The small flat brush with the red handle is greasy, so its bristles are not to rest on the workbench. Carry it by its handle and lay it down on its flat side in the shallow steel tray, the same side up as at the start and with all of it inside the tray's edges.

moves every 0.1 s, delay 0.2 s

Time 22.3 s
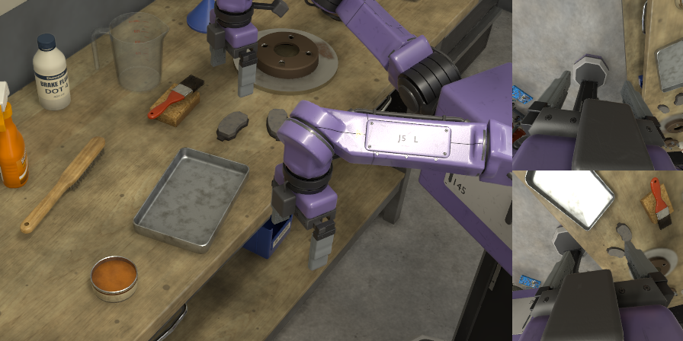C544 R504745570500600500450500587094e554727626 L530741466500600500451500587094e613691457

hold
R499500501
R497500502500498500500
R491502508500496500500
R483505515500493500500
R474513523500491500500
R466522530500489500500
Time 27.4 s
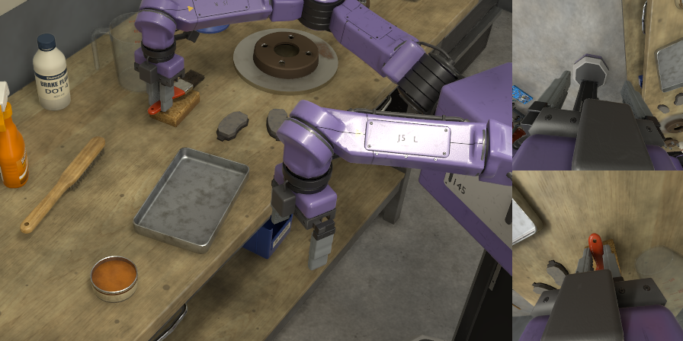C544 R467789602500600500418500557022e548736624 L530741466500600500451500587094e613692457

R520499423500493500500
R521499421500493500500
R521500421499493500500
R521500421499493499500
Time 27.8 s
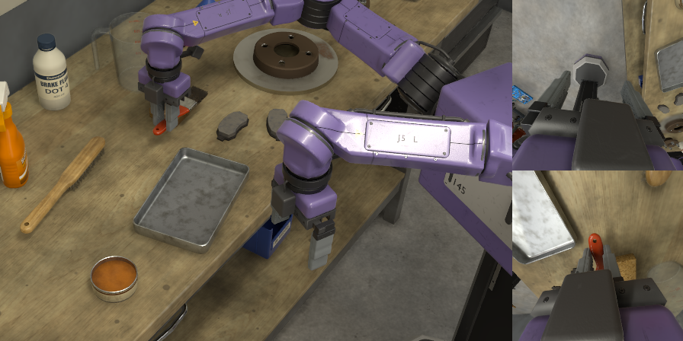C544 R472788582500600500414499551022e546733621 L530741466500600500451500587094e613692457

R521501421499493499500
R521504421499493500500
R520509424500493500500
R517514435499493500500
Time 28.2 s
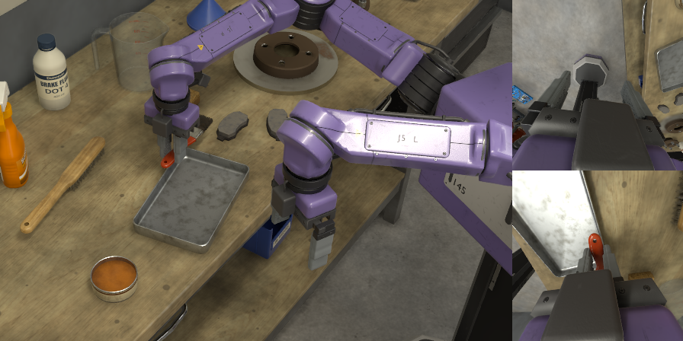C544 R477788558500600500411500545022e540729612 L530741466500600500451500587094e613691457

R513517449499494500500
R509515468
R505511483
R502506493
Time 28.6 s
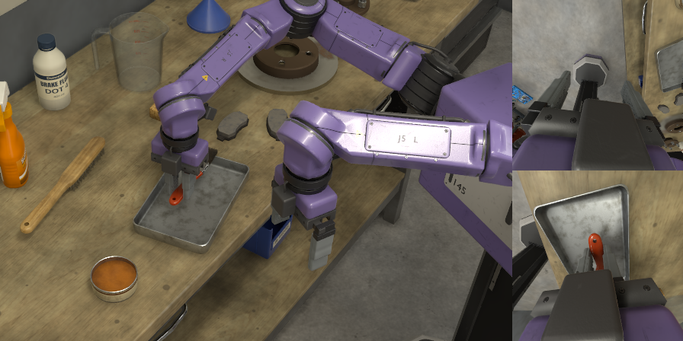C544 R481791537500600501408500538022e535726601 L530741466500600500451500587094e613691457

hold
hold
hold
R500503500
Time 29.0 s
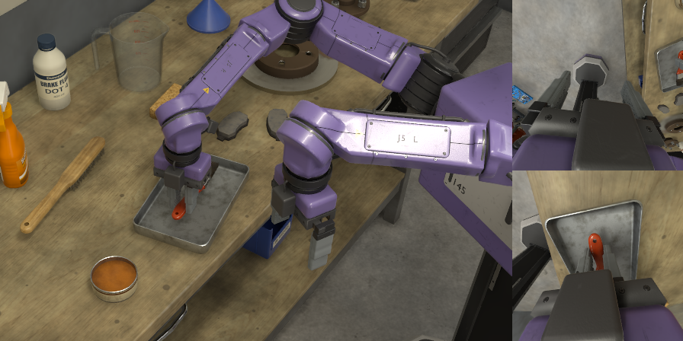C544 R483794533500600500407500537022e534727598 L530741466500600500451500587094e613691457

R500507500
R500515501
R500521500
R500521500
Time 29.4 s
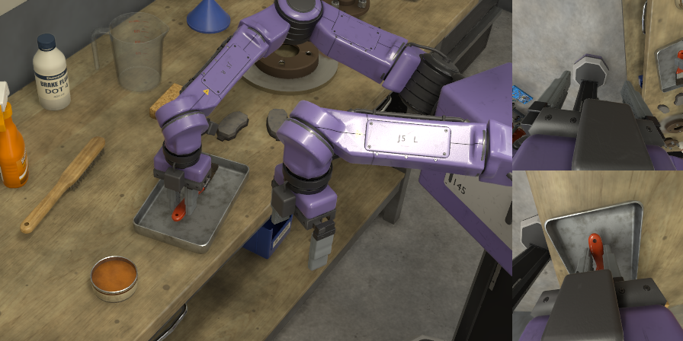C544 R482795532500600500407500537022e533727598 L530741466500600500451500587094e613692457

R500517500
R500510500
R500506500
hold
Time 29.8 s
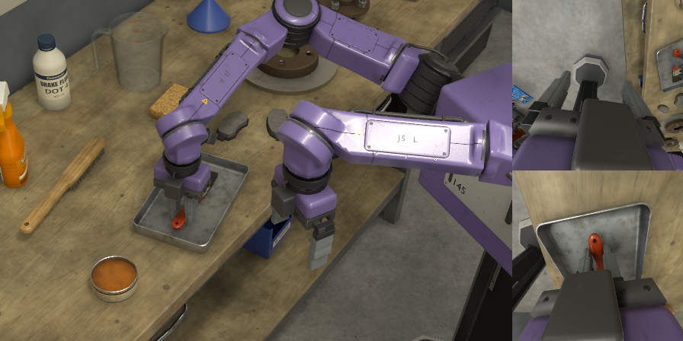C544 R482801532500600500407500537022e533729598 L530741466500600500451500587094e613691457

hold
hold
R500501500500500500520
hold
hold
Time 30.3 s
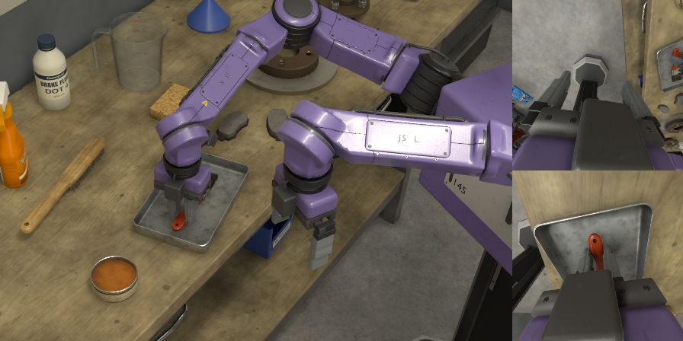C544 R482802532500600500407500537022e533730598 L530741466500600500451500587094e613691457

hold
R501499500
R501495500
R500489500
R500475500
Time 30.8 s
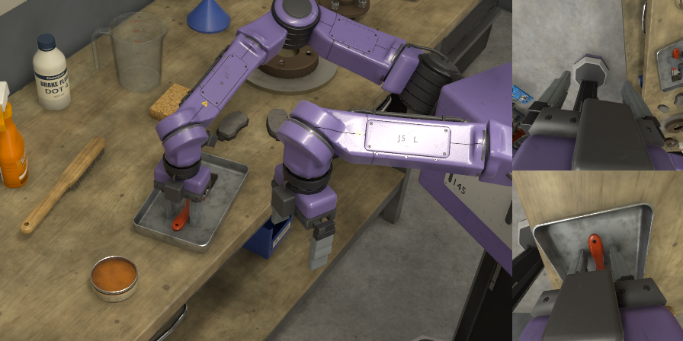C544 R482802533500600500407500537042e532730598 L530741466500600500451500587094e613692457

R500460500500500500526
R501447500
R501443500500500500540
R501453500
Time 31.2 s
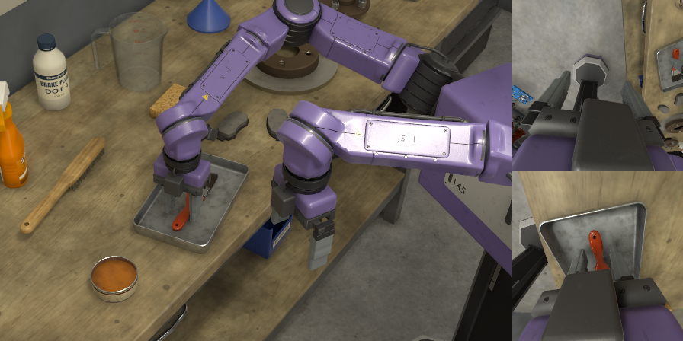C544 R482797533500600500407500537053e533728598 L530741466500600500451500587094e613692457

R500468500
R500483500
hold
hold
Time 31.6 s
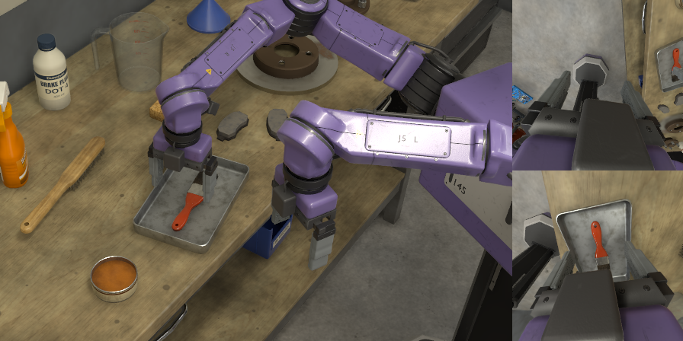C544 R483781533499600500407500537093e535722598 L530741466500600500451500587094e613692457

hold
hold
hold
hold
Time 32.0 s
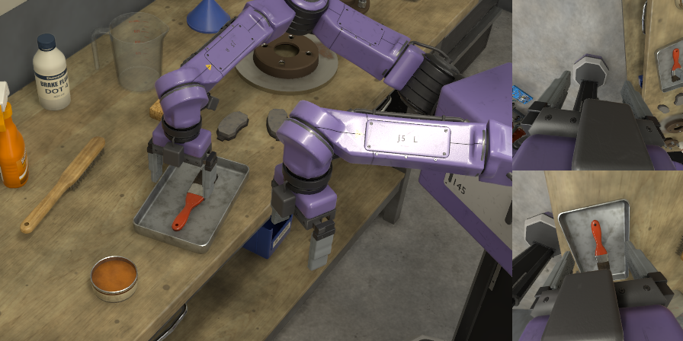C544 R482780533500600500407500537093e535722598 L530741466500600500451500587094e613692457

hold
hold
hold
hold
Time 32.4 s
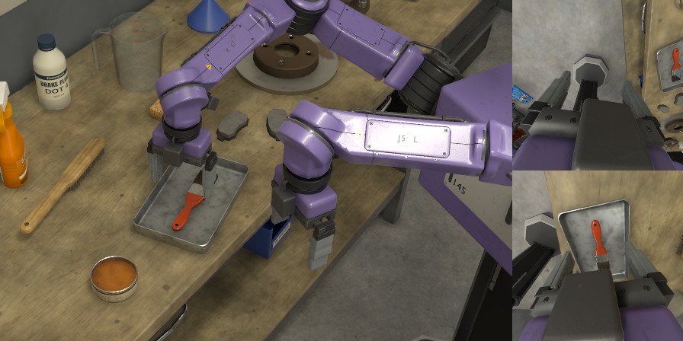C544 R482780533500600500407500537093e535722598 L530741466500600500451500587094e613691457

hold
hold
hold
hold
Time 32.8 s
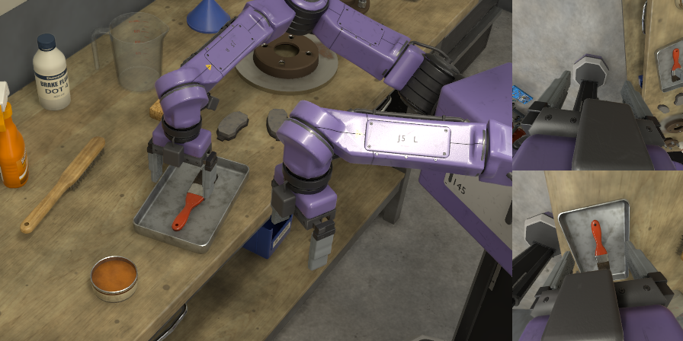C544 R482780533500600500407500537093e535722598 L530741466500600500451500587094e613691457

done
